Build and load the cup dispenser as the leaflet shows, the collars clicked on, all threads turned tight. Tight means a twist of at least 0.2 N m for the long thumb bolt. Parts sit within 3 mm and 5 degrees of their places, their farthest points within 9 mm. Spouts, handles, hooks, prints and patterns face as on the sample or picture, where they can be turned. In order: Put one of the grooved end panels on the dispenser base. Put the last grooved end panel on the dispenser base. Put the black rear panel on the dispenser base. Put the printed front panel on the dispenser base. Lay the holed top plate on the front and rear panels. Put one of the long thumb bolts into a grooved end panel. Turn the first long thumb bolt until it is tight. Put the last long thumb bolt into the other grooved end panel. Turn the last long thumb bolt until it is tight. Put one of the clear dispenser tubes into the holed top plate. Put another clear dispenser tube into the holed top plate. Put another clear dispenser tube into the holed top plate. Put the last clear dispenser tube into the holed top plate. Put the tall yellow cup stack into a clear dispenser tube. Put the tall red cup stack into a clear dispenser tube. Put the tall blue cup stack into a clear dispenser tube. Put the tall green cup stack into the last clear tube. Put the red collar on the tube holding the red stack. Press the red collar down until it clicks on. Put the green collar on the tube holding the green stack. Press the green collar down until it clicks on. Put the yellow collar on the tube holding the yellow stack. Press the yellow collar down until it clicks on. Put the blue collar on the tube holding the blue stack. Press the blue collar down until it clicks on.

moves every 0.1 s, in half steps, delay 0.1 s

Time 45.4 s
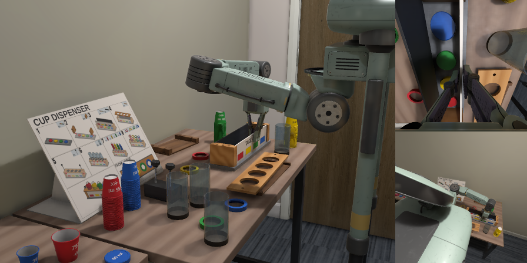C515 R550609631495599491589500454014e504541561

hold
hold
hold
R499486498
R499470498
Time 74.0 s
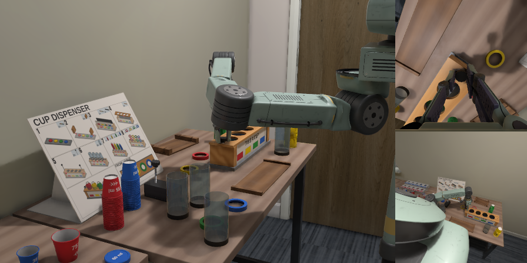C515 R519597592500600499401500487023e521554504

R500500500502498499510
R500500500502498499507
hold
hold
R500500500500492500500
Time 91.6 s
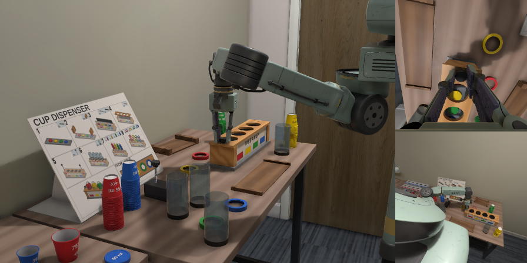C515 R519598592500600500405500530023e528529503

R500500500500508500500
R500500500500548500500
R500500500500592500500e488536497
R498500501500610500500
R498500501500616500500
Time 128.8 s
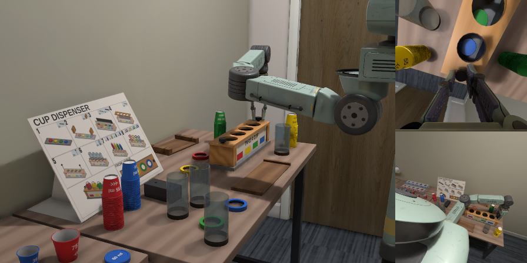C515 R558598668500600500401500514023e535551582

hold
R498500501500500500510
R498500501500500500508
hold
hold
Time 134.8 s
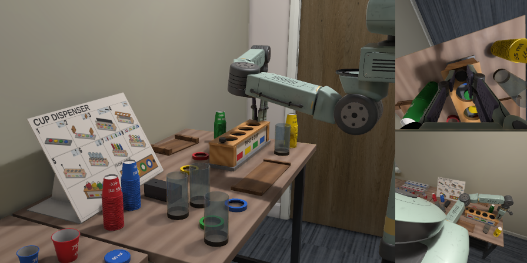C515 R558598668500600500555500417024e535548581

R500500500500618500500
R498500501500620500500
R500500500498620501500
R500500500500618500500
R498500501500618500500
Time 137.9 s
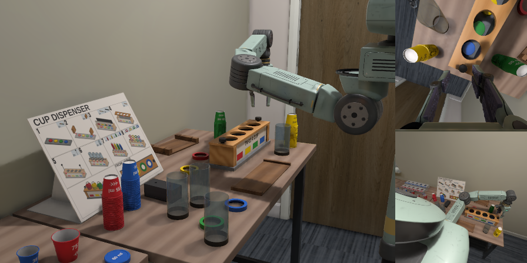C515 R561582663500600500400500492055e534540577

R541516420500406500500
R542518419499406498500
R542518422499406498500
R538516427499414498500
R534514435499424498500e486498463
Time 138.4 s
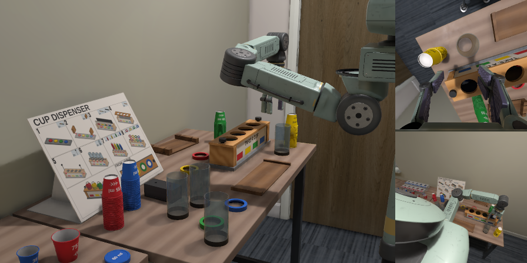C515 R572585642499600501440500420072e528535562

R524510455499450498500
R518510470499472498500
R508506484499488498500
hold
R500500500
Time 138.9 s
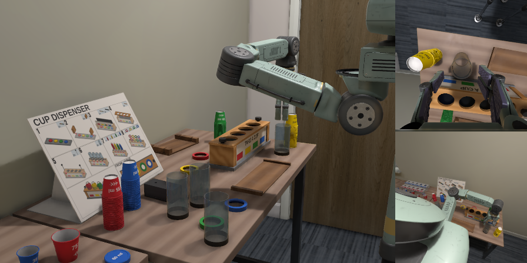C515 R576588633500600500470500405072e526535558

hold
R500502500
R502516499
R502532499
R502548499
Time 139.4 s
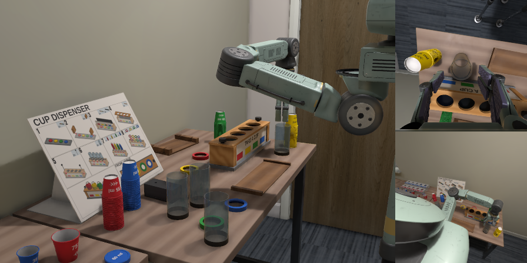C515 R577591633500600500469500405072e526536559

R500554500
R501544502
R502532499500500500473
R502514499
hold
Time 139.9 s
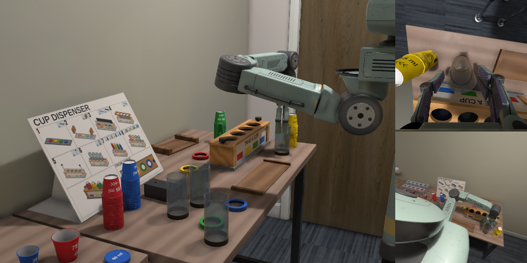C515 R577601633500600500469500405065e525541559

R498500501
hold
hold
R500500500
hold
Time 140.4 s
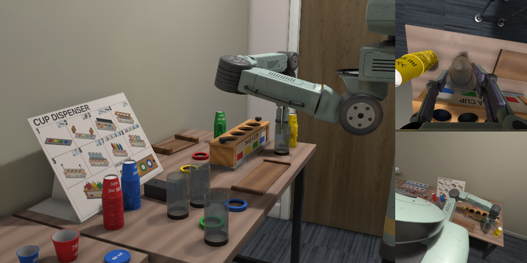C515 R577601633500600500469500405055e525541559

hold
hold
R500486500
R500468500
R500438500
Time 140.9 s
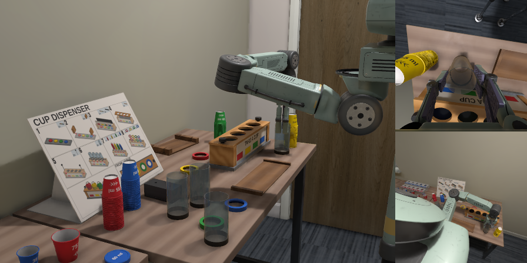C515 R577598633500600500469500405055e525539559

R498416501500498500500
R487406502498482501500
R476416505497462500500
R460434510497440502500
R445450513495424504500
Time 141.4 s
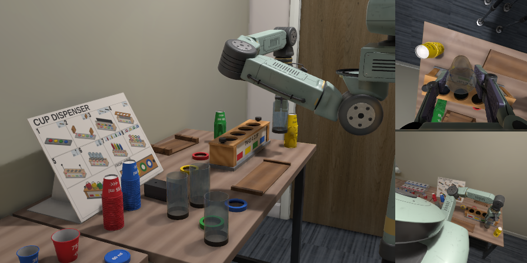C515 R572576634499600499495499400055e528528557

R433468514496416505500
R429482518498418507500e502496499
R424492518496418508500e499506506
R426498517496418508500
R432500515499424508500
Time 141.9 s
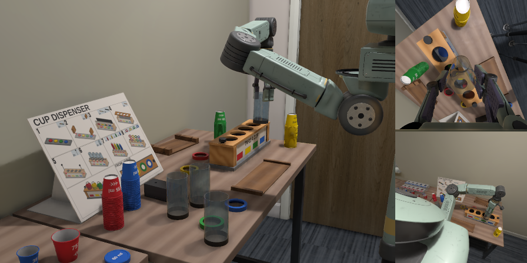C515 R553571639498600493567496426055e530524557

R445502513499438508500
R462510508500456507500
R479520505501474504500
R493520500
R500516500500496500500
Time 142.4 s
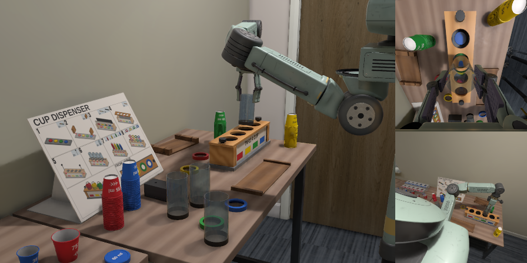C515 R544574640496600491589500454055e531523557

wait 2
R500500500
hold
R500502500
R500508500
R498512501
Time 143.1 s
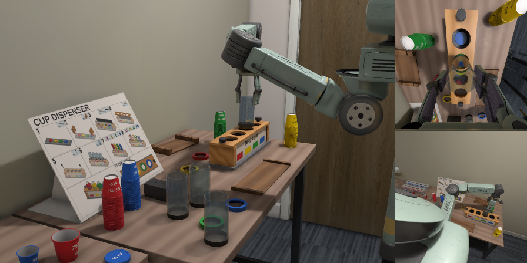C515 R544576640496600491589500454055e530524557

R498512501
R501510502
R502506503
R502502506
R501502504501500502500
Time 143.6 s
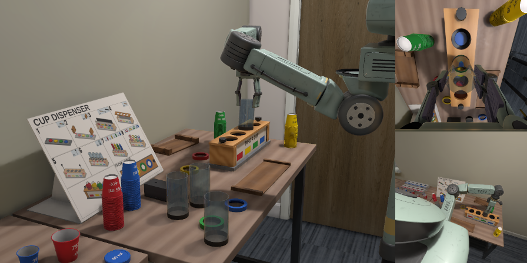C515 R544578641496600491589500454055e530525558

R500504500503500500500
R499506496506500498500
R497506492506500495500
R496506491506500495500
R495506494506500495500
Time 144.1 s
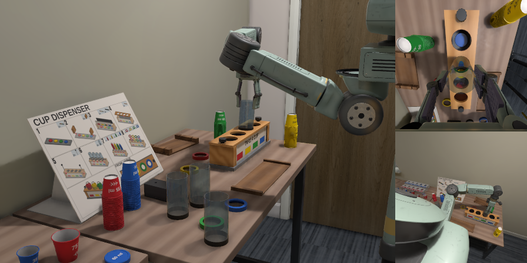C515 R544580640497600495589500454055e528526554

hold
R499502498
hold
hold
R499510498503500500500
R498524497506500498500
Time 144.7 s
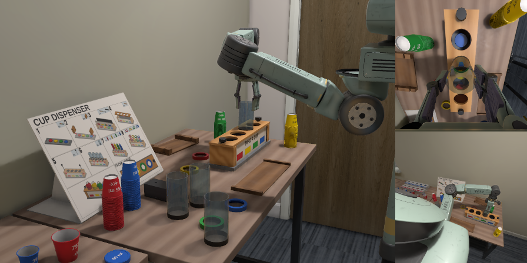C515 R543580640499600498589500454055e527527552

R498548497
R499564498
R500562500
R502548499
R500532500
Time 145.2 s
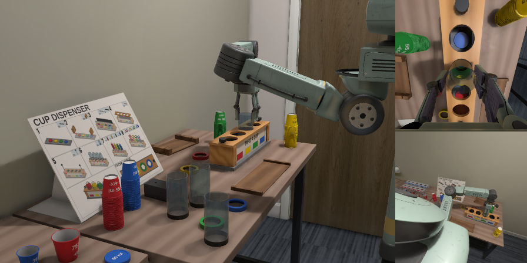C515 R543594639500600500589500454055e524533551

R500520500
R500510500
hold
hold
R500504500500500500510
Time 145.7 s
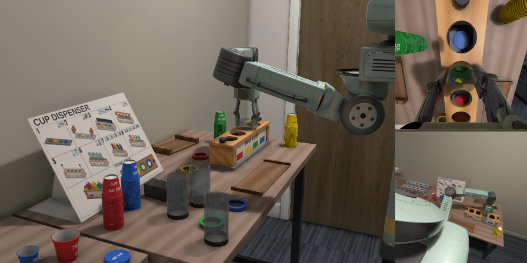C515 R543597639500600500589500454055e524535551

R500504500500500500509
hold
hold
hold
hold
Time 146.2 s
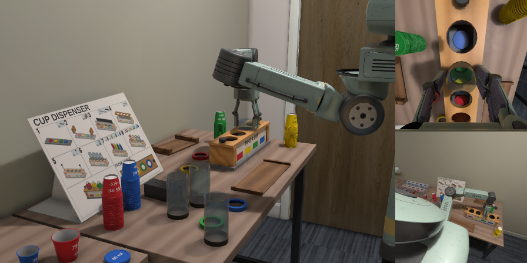C515 R543598639500600500589500454064e524535550

hold
hold
R500484500
R499466498500500500508
R495442486
R489434468
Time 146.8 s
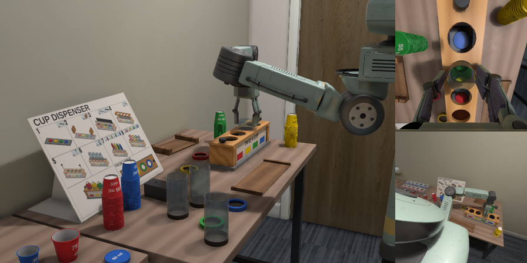C515 R543593639500600500589500454068e525532549

R475454432
R463486398
R455504382
R454506377
R457504378
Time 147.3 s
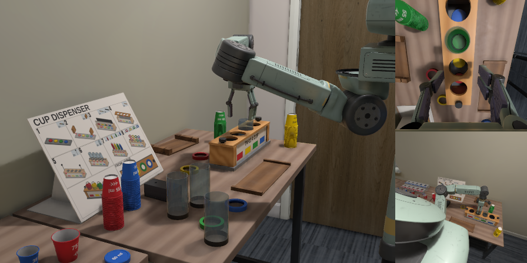C515 R534585616500600501589501454072e523530522

R457504378
R456506379
R453506376497500500500
R454504377
R457504380
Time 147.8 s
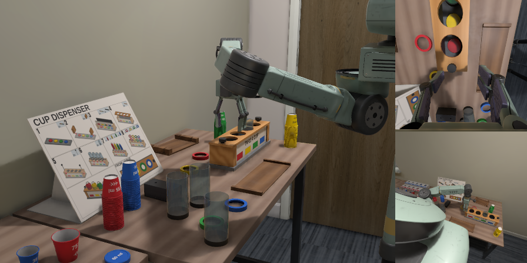C515 R523586583500600501589501454072e531534491

R454506377
R456506379
R456504376
R457504380
R454504380e563512437
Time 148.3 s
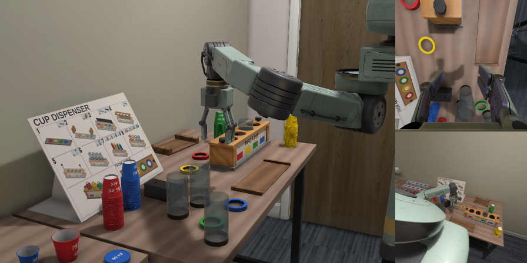C515 R511587551500600500589500454072e546542466

R457504388e565486450
R464502400e558484460
R471502417
R480502445
R486502468
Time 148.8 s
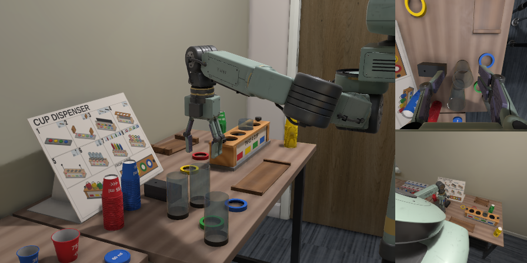C515 R502588525500600500589500454072e559541456

R495502486
hold
R500500500
hold
hold
hold
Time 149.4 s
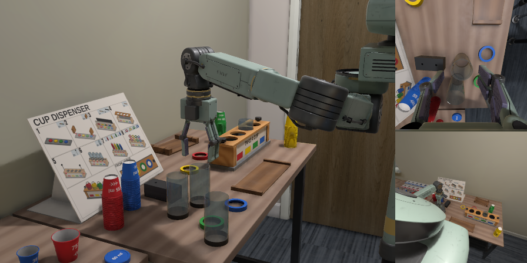C515 R500588522500600500589500454072e560542456

R502514499
R503530498
R502546499
R500552500
R500544500
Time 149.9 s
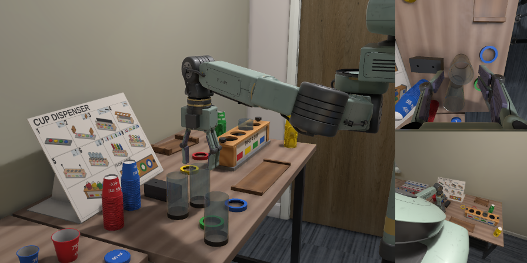C515 R501597522500600500589500454072e560546454

R500528500500500500473
R500512500
hold
hold
R500500500
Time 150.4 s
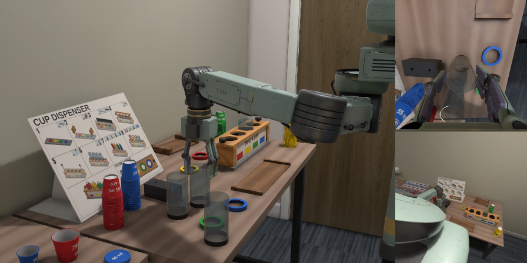C515 R501601522500600500589500454055e560548454

hold
hold
hold
hold
hold
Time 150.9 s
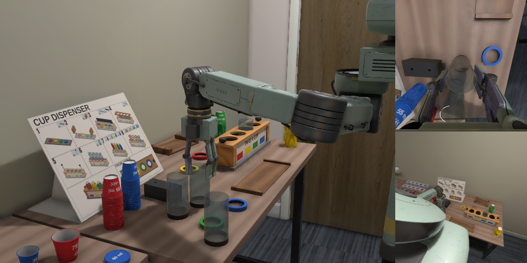C515 R501601522500600500589500454054e560548454

R500484500
R502468506
R510454535
R521448569
R528444596497500502500
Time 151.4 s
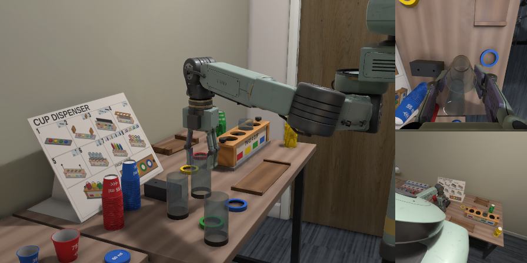C515 R503592529500600500589500454054e557542457

R533448610
R534452614497500500500
R534452614497500500500
R533452612497500502500
R536452613
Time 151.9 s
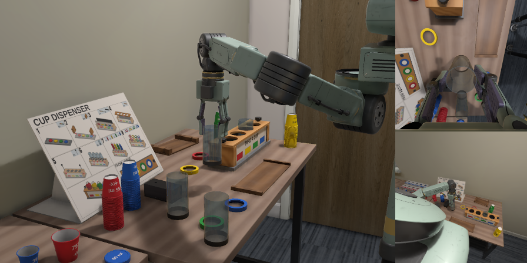C515 R512579558498600496589500454054e542529476

R536452613498500501500
R533452612498500501500e450480601
R533452612498500501500e453486609
R534454614497500502500
R534462614e476476617
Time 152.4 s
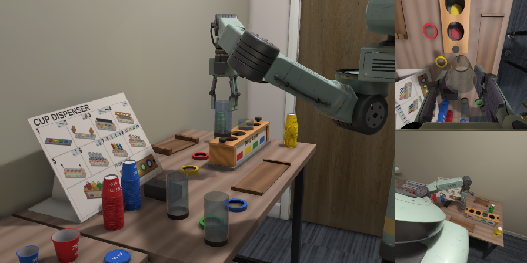C515 R521566589497600493589499454054e531520504

R533480610500500503500e471504616
R523520582498500501500e474522583
R515554551
R507556522
R502542506
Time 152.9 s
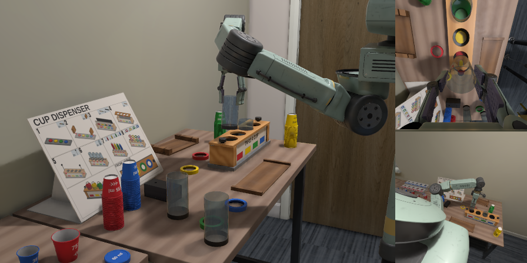C515 R527571608496600491589499454054e526524524

R499528498
R499518498
hold
R500504500
hold
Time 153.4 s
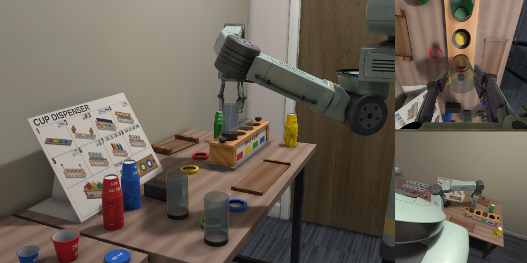C515 R527576608496600492589500454054e525526523

hold
R499500498
R499502496500500503500
R500506497
R500508500
R498508501
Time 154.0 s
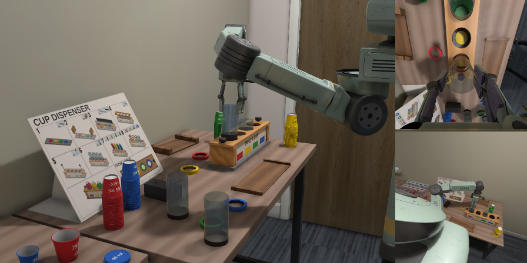C515 R526577607495599491589501454054e525526523

R500508500
R502506503
R504502505
R502502503502500499500
R500504500503500498500
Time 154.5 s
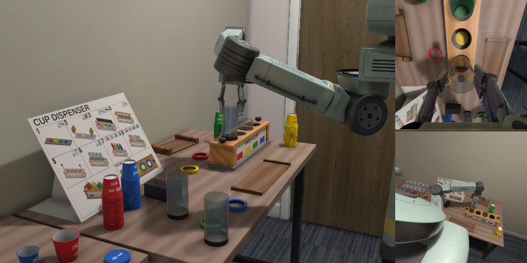C515 R527578608495599491589501454054e525526523

R496506495505500496500
R497506492508500497500
R497506492508500497500
R497506492506500498500
R496504495503500498500
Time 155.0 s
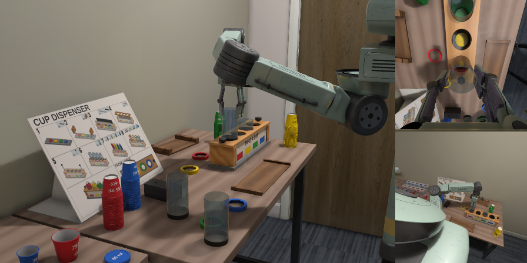C515 R526580606497600497589501455054e524529518

hold
hold
hold
R499510498502500499500
R498524497503500498500
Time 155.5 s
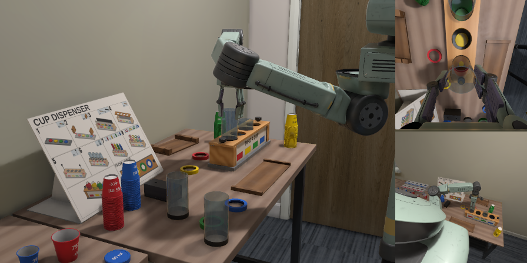C515 R526581606498600498589501454054e524530517

R498550497503500498500
R499566498
R503562500
R503548500
R500532500
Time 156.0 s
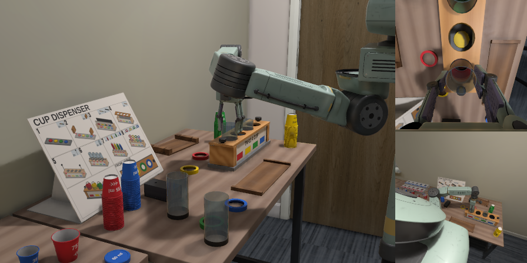C515 R526595605499600500589500455054e522537516

R500520500
R500510500
hold
hold
R500502500500500500510
R500502500500500500509
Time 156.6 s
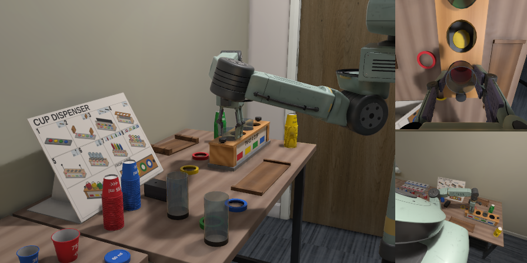C515 R526597605500600500589500454054e521538515

hold
hold
hold
hold
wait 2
R500484500
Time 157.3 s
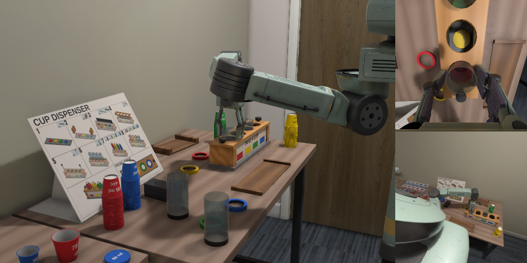C515 R526598605500600500589500454064e521538515

R499466498500500500508
R495444486
R488432469
R473450433
R460480398
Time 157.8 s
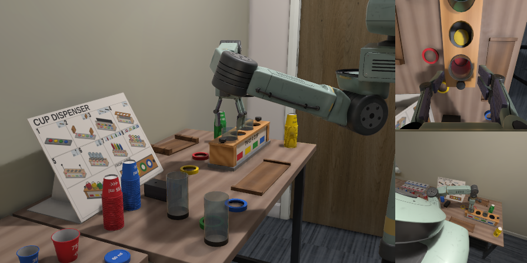C515 R524585601499600500589501454072e524533509

R454498380
R453500378
R453500378
R452498381
R451498379
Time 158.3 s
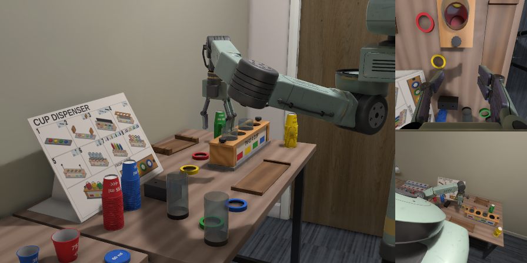C515 R512584570500600500589501454072e535538481

R452498381e564494421
R454498380e565486433
R454496380e558502440
R452498381e549516449
R452498381e546508458
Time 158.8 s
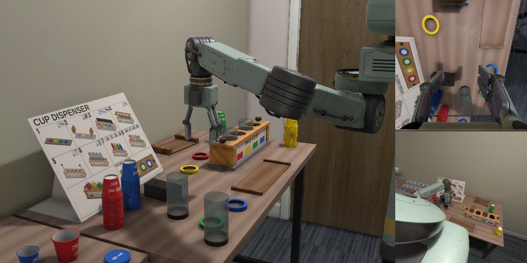C515 R499583537500600500589500454072e551540463

R453498386e549480469
R454500387e543484474
R461504402e529496481
R470514422
R482520456
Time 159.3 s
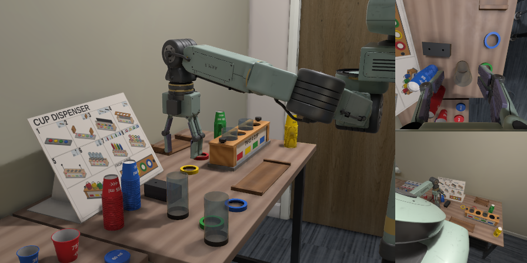C515 R488584509500600500589500454072e560539456

R493522483
R499514498
R500506500500500500500
R500500500
hold
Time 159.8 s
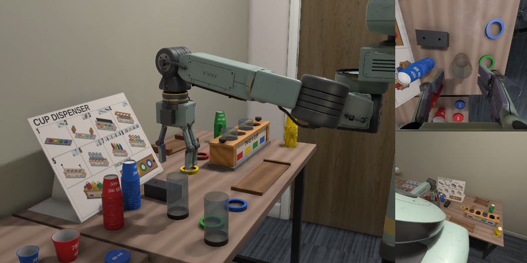C515 R486587505500600500589500454072e561541455

hold
hold
R498500501
hold
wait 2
R502516499
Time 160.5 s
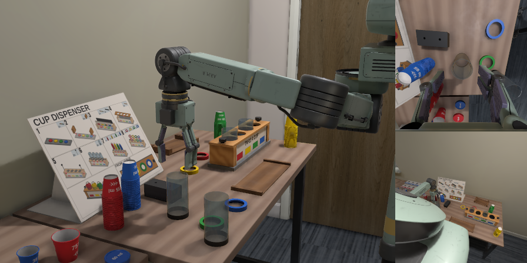C515 R486587505500600500589500454072e560541456

R503534498
R503550498
R502556499
R500548500
R500532500500500500473
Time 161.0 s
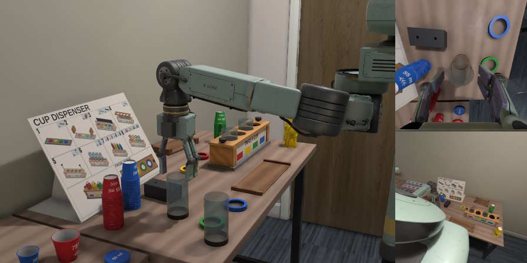C515 R487598505500600500589500454072e561546454

R500514500
hold
hold
R500500500
hold
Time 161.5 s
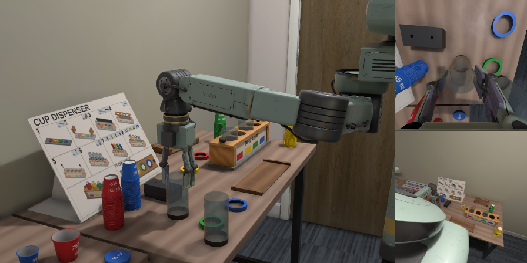C515 R487601505500600500589500454055e561547454

hold
hold
hold
hold
R500486500
